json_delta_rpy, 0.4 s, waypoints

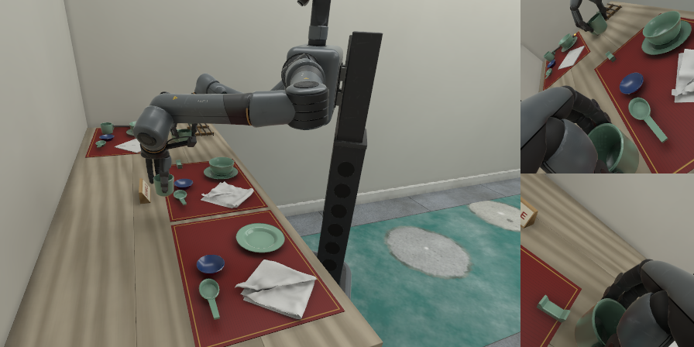R 537 77 899, 0 0 -100, 82 58 0, 45, tips 17 14 123, 26 75 124, 6 75 125, -15 69 121. L 384 486 899, 0 0 -100, -58 82 0, 45, tips 17 -15 124, 26 -77 125, 6 -76 124, -15 -70 121. Base. Camera -87 1201 1319, 23 -88 -42, -96 -27 5

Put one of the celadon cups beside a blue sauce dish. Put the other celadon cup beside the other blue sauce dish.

{"right": {"position": {"x": 0.0, "y": 0.0, "z": 0.3}, "rotation": {"roll": 0.0, "pitch": -0.1, "yaw": 0.1}, "grip": 0.31, "thumb": {"thumb_x": 2.0, "thumb_y": 10.0, "thumb_z": -1.0}, "index": {"index_x": -0.9, "index_y": -7.3, "index_z": -1.0}, "middle": {"middle_x": 0.0, "middle_y": -4.0, "middle_z": -2.0}, "ring": {"ring_x": -0.3, "ring_y": 0.7, "ring_z": 0.0}}, "left": {"position": {"x": -0.2, "y": 0.2, "z": 0.0}, "rotation": {"roll": 0.1, "pitch": 0.3, "yaw": 0.1}, "grip": 0.31, "thumb": {"thumb_x": 1.1, "thumb_y": -9.7, "thumb_z": -1.0}, "index": {"index_x": -0.9, "index_y": 7.4, "index_z": -1.0}, "middle": {"middle_x": 0.0, "middle_y": 2.9, "middle_z": -0.1}, "ring": {"ring_x": -0.3, "ring_y": 0.1, "ring_z": 0.0}}, "base": {"forward": -0.1, "left": 0.0, "turn_left": 1.0}}
